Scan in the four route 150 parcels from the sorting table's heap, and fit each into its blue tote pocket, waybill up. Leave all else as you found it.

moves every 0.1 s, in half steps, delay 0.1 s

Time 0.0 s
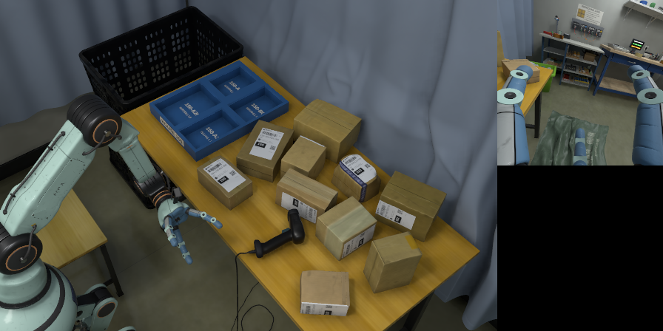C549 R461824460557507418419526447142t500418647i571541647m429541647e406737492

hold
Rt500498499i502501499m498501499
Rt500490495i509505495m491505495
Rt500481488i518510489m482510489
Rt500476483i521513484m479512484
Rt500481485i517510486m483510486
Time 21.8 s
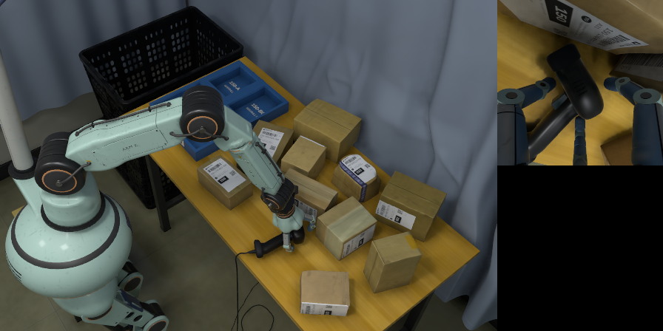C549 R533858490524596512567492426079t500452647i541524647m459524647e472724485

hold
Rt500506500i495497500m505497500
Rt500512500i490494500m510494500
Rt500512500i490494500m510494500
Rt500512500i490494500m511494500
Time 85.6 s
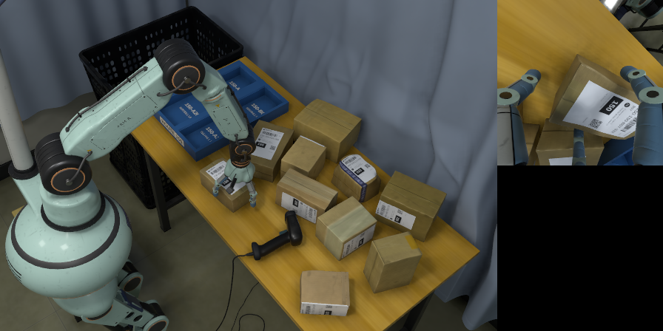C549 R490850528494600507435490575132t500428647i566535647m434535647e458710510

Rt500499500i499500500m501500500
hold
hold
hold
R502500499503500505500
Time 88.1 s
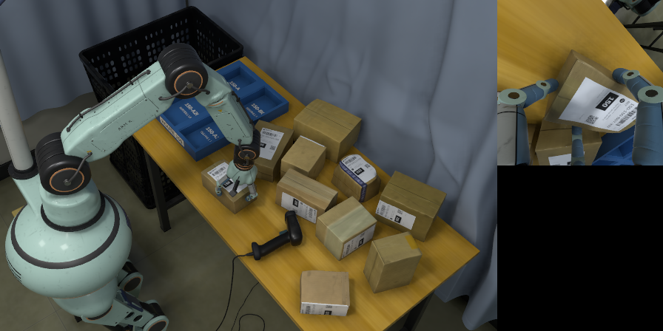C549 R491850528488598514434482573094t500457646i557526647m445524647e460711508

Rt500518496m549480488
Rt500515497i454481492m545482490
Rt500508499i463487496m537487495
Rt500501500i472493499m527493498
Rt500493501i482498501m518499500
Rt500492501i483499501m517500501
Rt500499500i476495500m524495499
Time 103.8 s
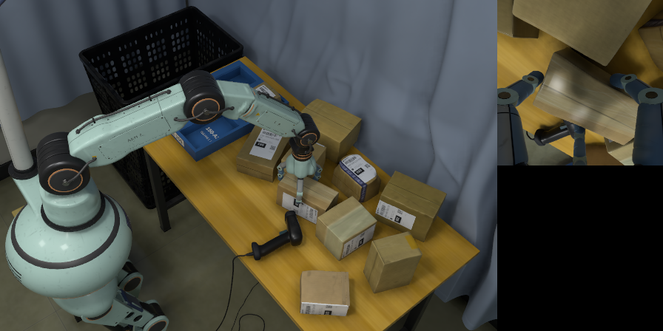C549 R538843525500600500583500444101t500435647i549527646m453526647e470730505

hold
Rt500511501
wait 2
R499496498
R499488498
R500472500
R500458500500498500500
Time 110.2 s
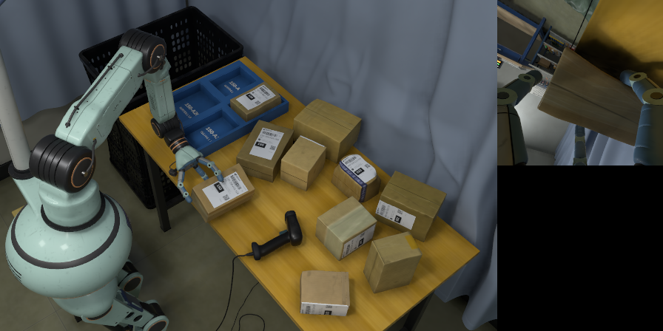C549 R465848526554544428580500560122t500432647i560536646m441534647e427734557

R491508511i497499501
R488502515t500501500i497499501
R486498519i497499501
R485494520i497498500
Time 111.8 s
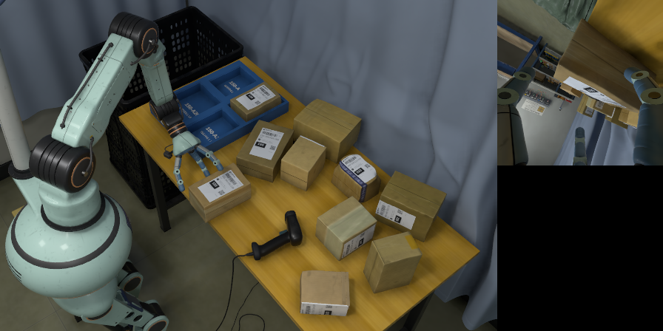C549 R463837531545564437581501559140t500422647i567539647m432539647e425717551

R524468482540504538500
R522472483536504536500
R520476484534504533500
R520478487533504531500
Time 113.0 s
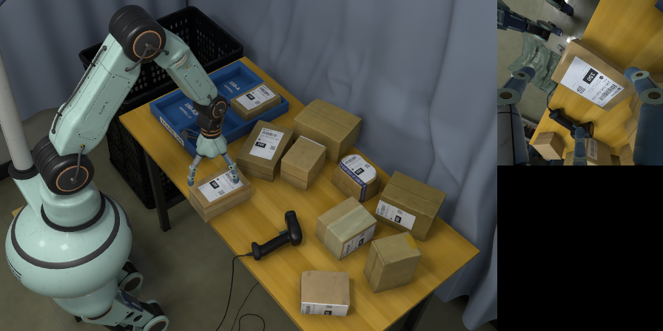C549 R471826526497599485581511558140t500422647i567539647m432539647e437688512

hold
R499512498
R496526498
R492544496500502500500
R489558495500504500500
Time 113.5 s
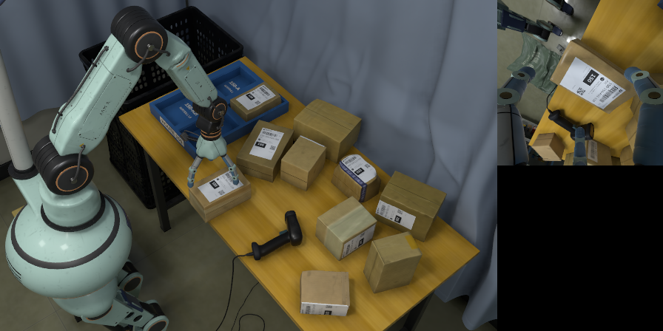C549 R471829525497599485581511558140t500422647i567539647m432539647e438690513

R489566495
R493562497
R496552498
R497540499
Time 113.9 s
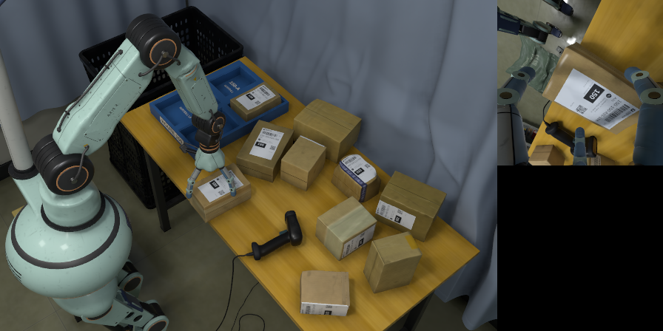C549 R469842524497599485582511556140t500422647i567539647m432539647e445698518

R500526500502502499500
R500516500
R500508500
hold
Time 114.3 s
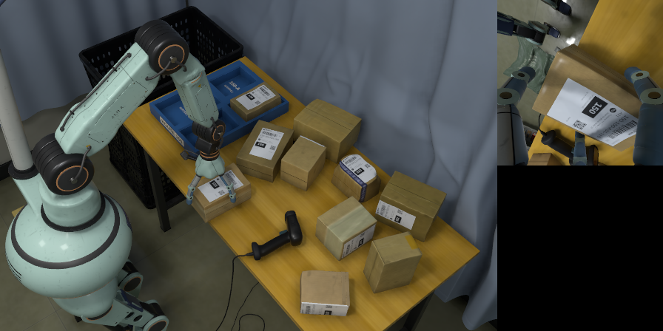C549 R468848524497599486582510556140t500422647i567539647m432539647e448703520

hold
Rt500506500i495497500m505498500
R500500500t500513500i489494500m510495500
hold
Rt500508500i490494500m509495500
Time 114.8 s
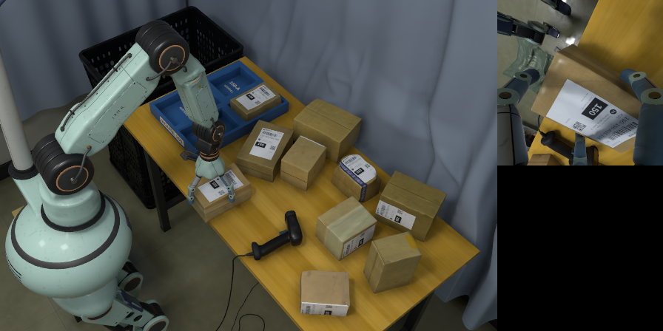C549 R468849524497599486582510556123t500431647i560535647m439535647e448703520

Rt500505500i501500500m509495499
Rt500504500i501501500m498501500
Rt500496501i494498501m503499501
Rt500501502i484492502m510495502
Rt500507502i479488501m519489501
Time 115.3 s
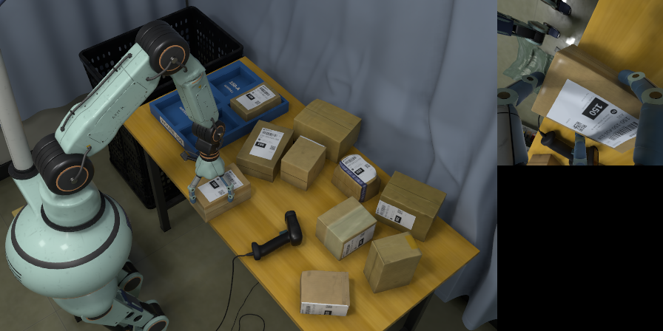C549 R468849524497599486582510556118t500436647i559534646m441534647e448704520

Rt500510501i479489500m520489501
hold
Ri481491500m520492501
hold
Rt500509501
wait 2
R500496500
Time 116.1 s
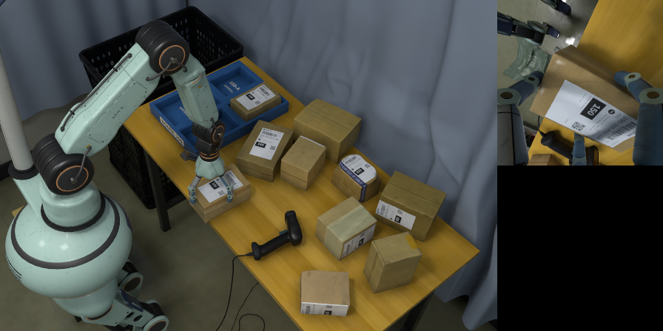C549 R468849524497599486583510556113t500435648i556530647m442531647e448703520

R500490500
R500474500
R501458502
R499438503
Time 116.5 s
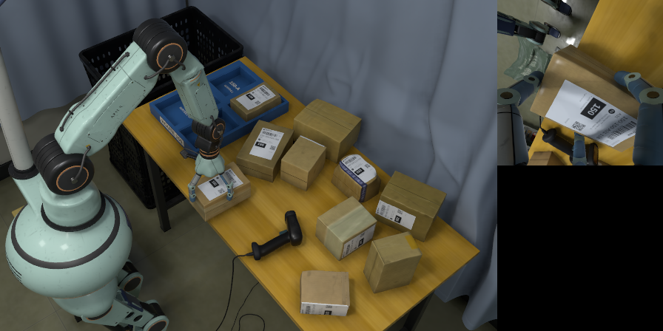C549 R468845524497599486582510556113t500435648i556530647m443531647e447702519

R497422507
R496422522
R493434541500498500500
R491454562
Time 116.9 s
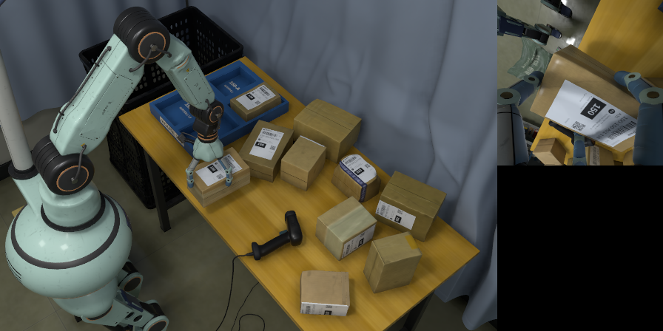C549 R468830528497599486582510556113t500435648i556530647m443531647e439691515

R488472583
R485490597
R482498606500498500500
R481498604
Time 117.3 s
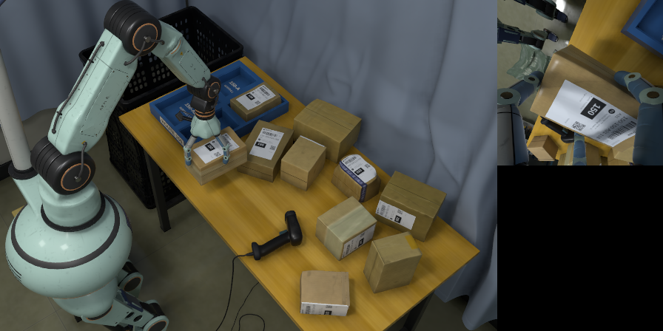C549 R465825546497599485582511556113t500435648i556530647m443531647e433690520

R482498606
R482500606503498501500
R484500605
R484498605502498499500
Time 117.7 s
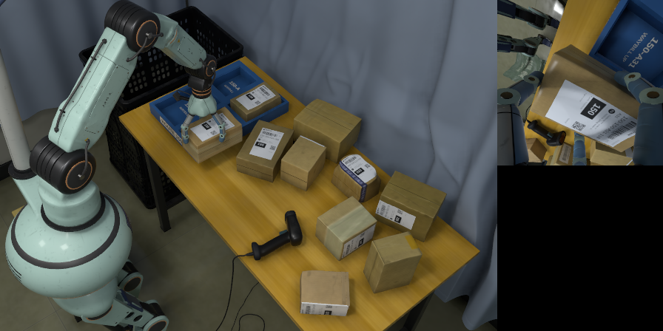C549 R462825570497599485581511558113t500435648i556530647m443531647e430697532

R483500603
R484508590
R488516575
R491522554
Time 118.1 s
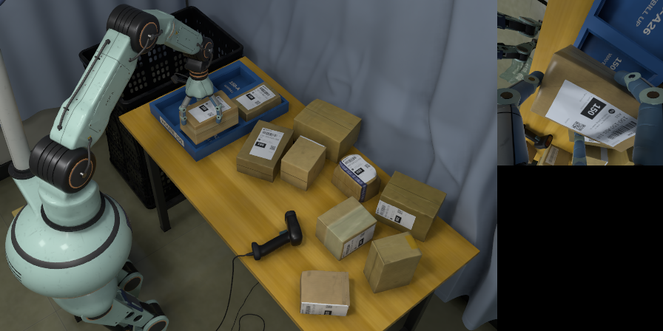C549 R458826591497599485581511558113t500435648i556530647m443531647e427706542

R493526533502498499500
R498522516i480492500
R501516504
R500508500
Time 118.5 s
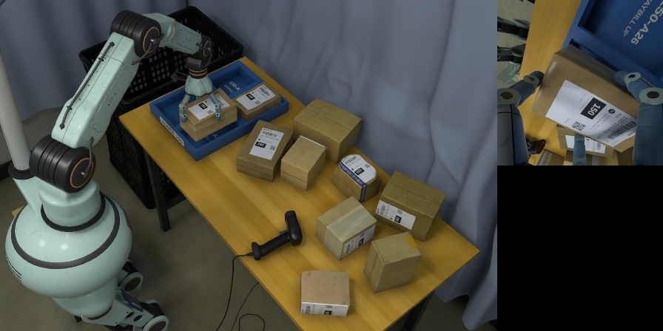C549 R458832597498599485580511559113t500435648i556530647m443531647e427714548

hold
hold
R502498499502500499500
R502500499
R502502496502502499500
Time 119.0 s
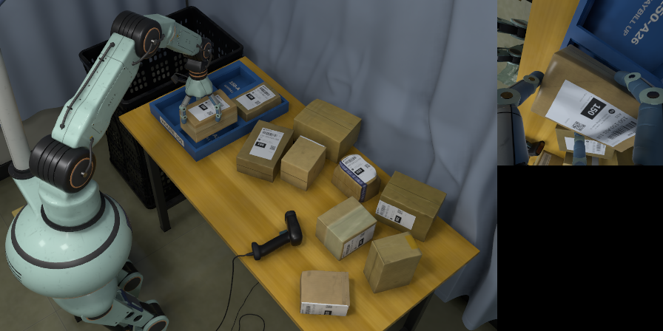C549 R458833597498599485580510559113t500435648i556530647m443531647e427715548

R502506496
R502506499
R500506500502500499500
R500506500
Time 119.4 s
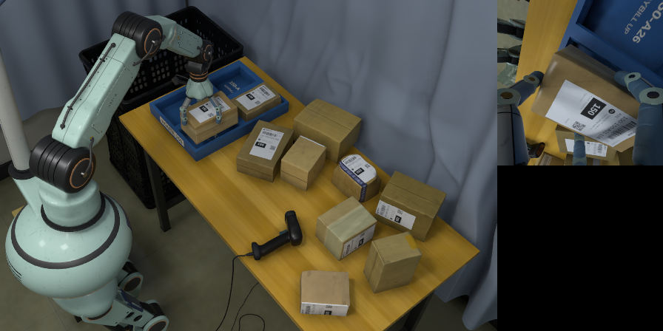C549 R458834597498599486581510558113t500435648i556530647m443531647e428715548

R500508500
R500508500
R500510500
R500510500
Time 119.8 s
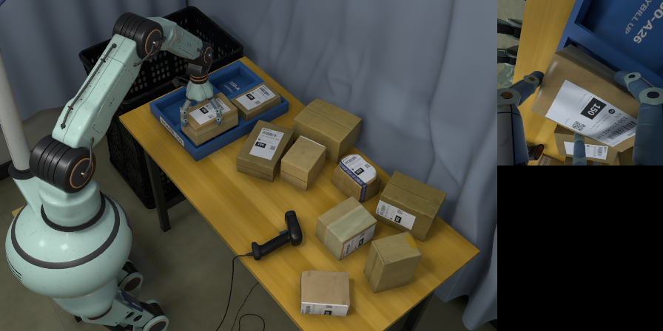C549 R458837597498599486581510558113t500435648i556530647m443531647e428716549

R500508500
R500508500
R500508500
R500508500
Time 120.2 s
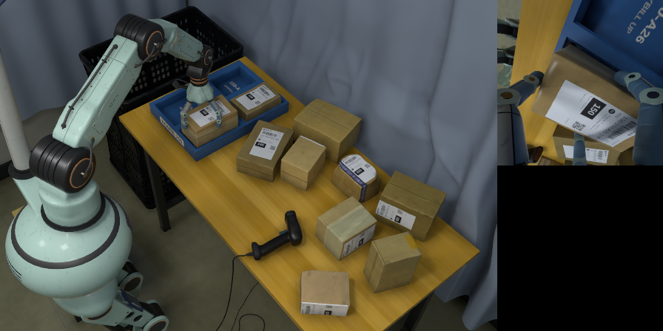C549 R458839597498599486581510558113t500435648i556530647m443531647e428718549

R500508500
R500508500
R500510500
R500510500
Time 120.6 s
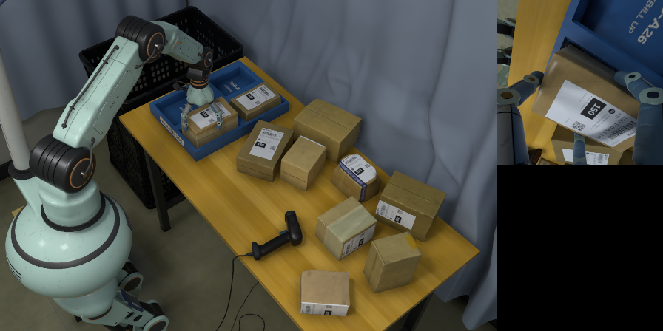C549 R458841597498599486581510558113t500435648i556530647m443531647e429719550

R500508500
R500506500
R500508500
R500508500
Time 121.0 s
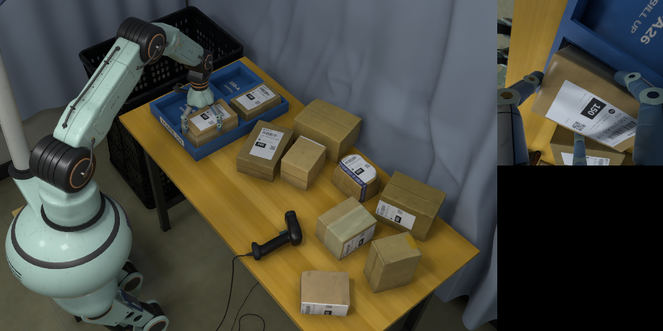C549 R458844597498599486581510558113t500435648i556530647m443531647e429721550

R500508500i480493500
R500510500
R500510500
R500508500
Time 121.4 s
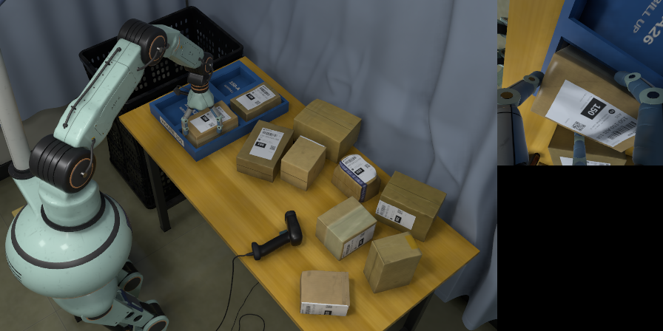C549 R458846597498599486581510558113t500435648i556531647m443531647e430723551

R500504500
R500502500t500507501i485494501m514494501
Rt500502501i495498501m505498501
Rt500499500i501501500m499501500
R499502498t500497500i502501500m497502500
Rt500496500i503502500m497502500
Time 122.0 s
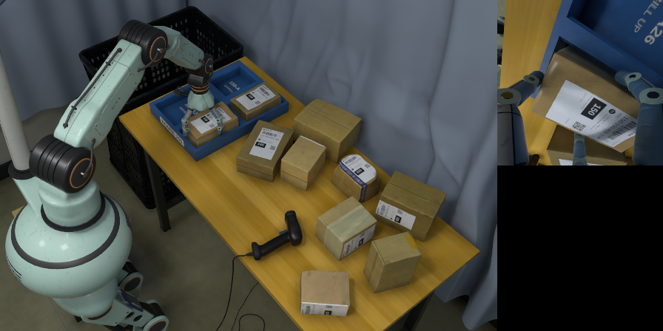C549 R458847597498599486581509558116t500434648i557531647m441532647e430724551

Ri502501500
hold
Rt500499499i502502500m501500500
Rm501501500
Rt500499499m500501500
hold
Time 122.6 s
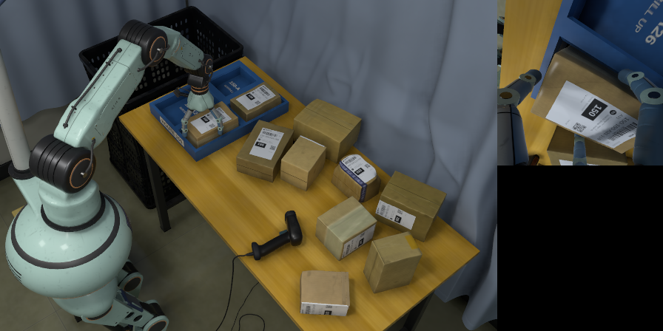C549 R458848597498599487581509558124t500430647i561534647m439534647e430724551

hold
R500486500
R500470500
R502444499
R504426495t500494500i505504500m495504500
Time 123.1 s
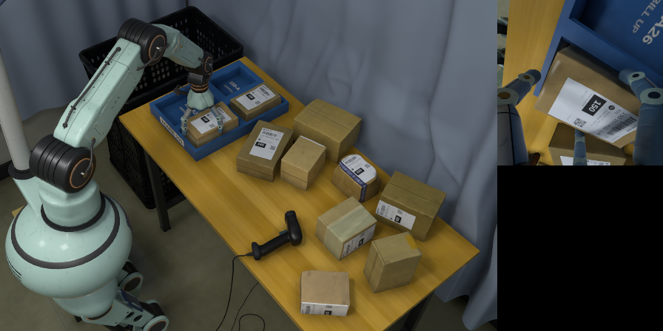C549 R458844597498599487581509558125t500429647i561535647m439535647e429721551

R516418484t500485497i513508497m487508497
R532426472501500497500
R550446452501500494500
R568468435503500493500i503502499
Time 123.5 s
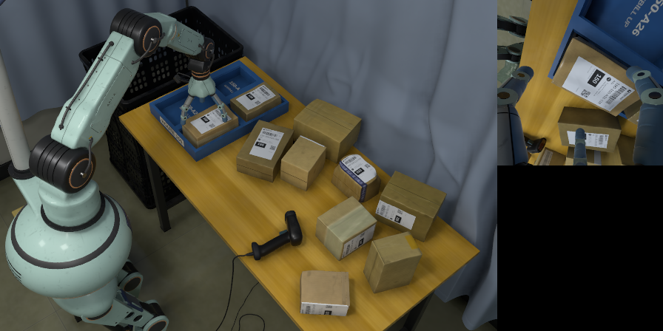C549 R462828593499599487581508558142t500417645i571541645m429541645e428710544

R581486424504500492500t500499500
R587496415503500491500
R591500413503500491500
R591498413505500489500
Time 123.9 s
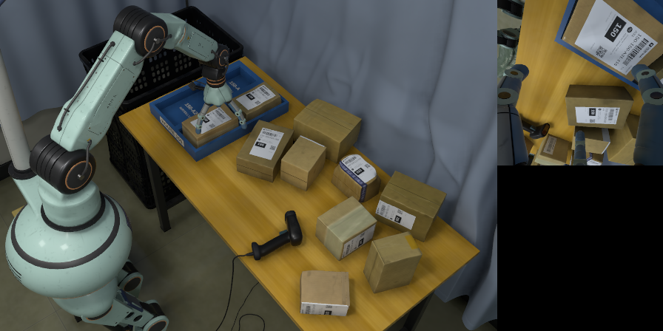C549 R478824577505599490581502559142t500414644i574543644m426543644e434703534

R591500413504500488500
R592500412504500488500
R591500413505500489500
R589498414503500491500
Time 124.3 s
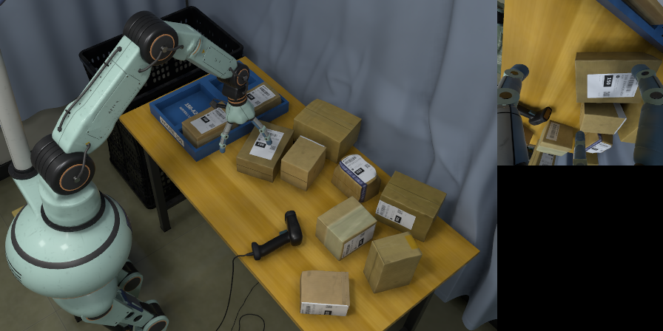C549 R498824558513599494581493558142t500414644i574543644m426543644e442700523

R589500414503500491500
R589500414504500488500
R591500413504500488500
R589500414505500489500
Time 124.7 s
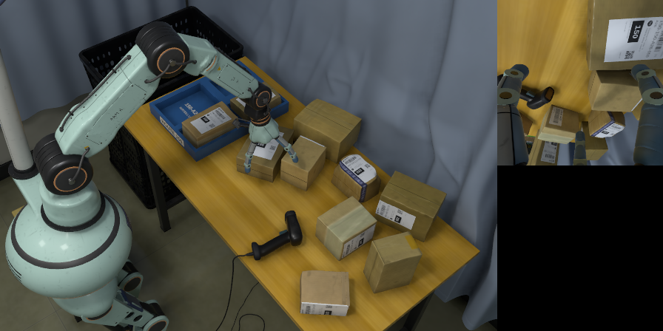C549 R518824538520598497580485558142t500414644i574543644m426543644e450701512

R589500414505500489500
R591500413505500489500
R591498413505500489500
R591500413502502489500
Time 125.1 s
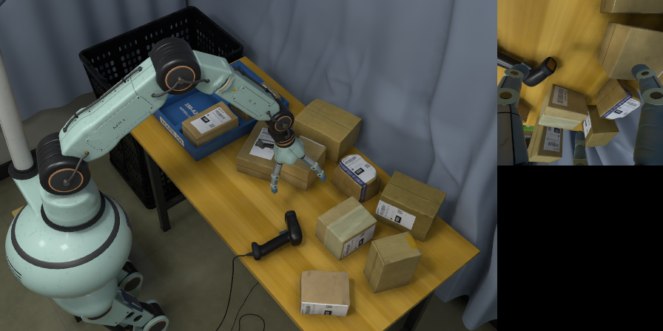C549 R537823519527596501578477558142t500414644i574543644m426543644e458705502

R591500413502502489500
R587500415505500489500
R575500425505500489500
R566500437503500491500
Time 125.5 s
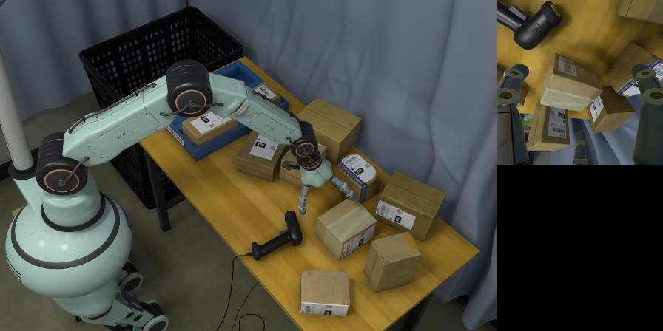C549 R557823500534594504577470556142t500414644i574543644m426543644e466712491

R546500457
R528500474502500496500
R514500488
R502500496
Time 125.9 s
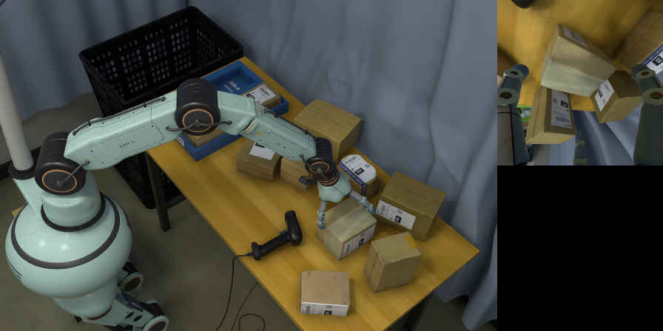C549 R568823490538592506575466556142t500414644i574543644m426543644e470719484

hold
hold
R504510502501500504500
R507522503501500509500
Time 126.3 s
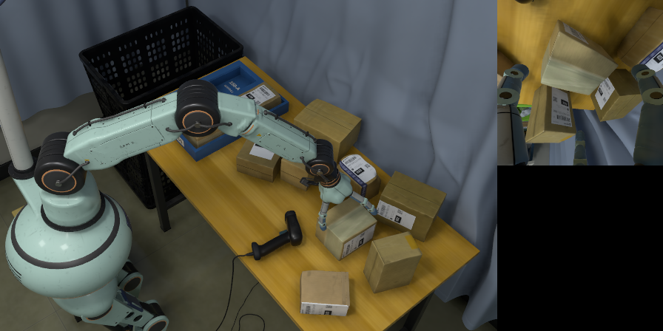C549 R568823489538592506575465556142t500414644i574543644m426543644e470719484

R511538505504500517500
R513550506507498524500
R512560504507498524500
R511558502505500518500
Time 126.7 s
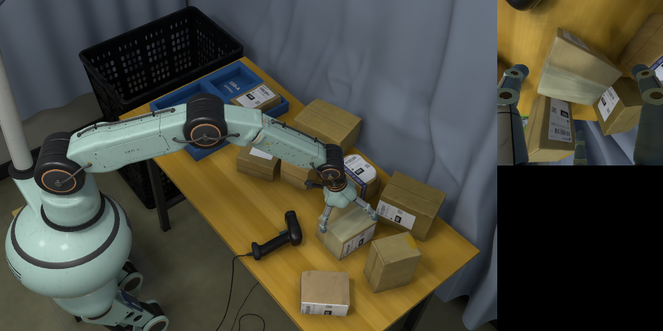C549 R570831490527596509579473555142t500414644i574543644m426543644e475732483

R507550503502500511500
R503542501
R500528500
R500518500
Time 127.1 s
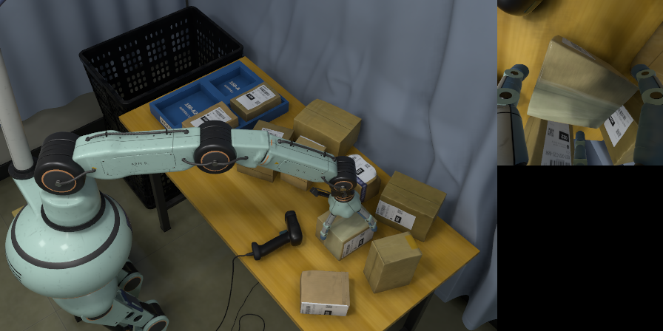C549 R571842491517598511581479555142t500414644i574543644m426543644e479750482

hold
R502502499500500500500
Rt500507502i496497502m503498502
R500502500t500514502i490494502m508495502
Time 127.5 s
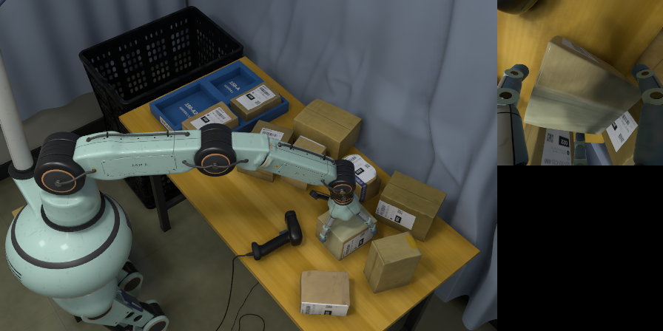C549 R571844491518598511581479555142t500414644i574543644m426543644e479752482

Rm509495502
Rt500508501i489494501m511494501
Ri489494500m511494500
Rt500498501i496498501m503498501
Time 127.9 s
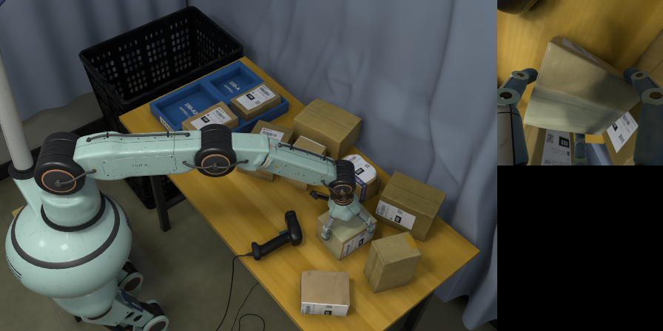C549 R571845491518598511581479555133t500426646i565537646m435537646e479753482

Rt500504502i490495503m509495503
Rt500511503i483491504m517492504
Rt500514503i480489504m520490504
hold
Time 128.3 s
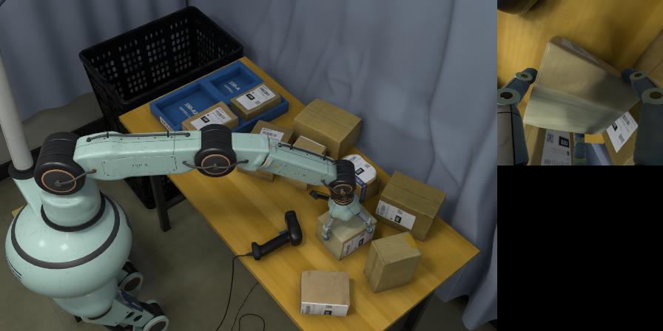C549 R571845491517598511581479555130t500427648i563536647m436536647e479753482

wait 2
R500496500
R500490500
R500478500498500497500
R501468502494500494500
R502464503486502490500
